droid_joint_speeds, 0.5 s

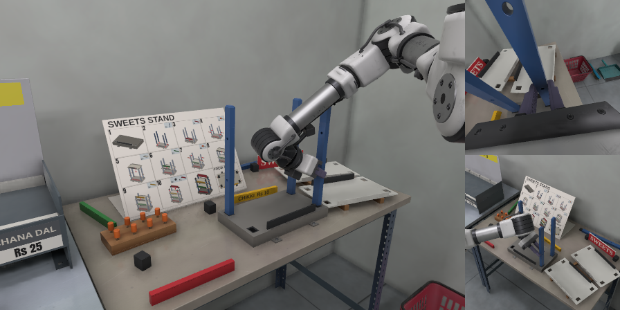R joints 47 105 -128 116 -115 106 159, 657 -203 136, 1 -87 -50, -100 -1 -1, 22. Torso joints 664. Base. Camera 101 484 457, 78 -55 -31, -57 -82 1

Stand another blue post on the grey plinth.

[-0.02, -0.06, -0.05, -0.05, -0.05, -0.03, 0.02, 0.89, -0.001, 0.000, 0.000, 0.000]
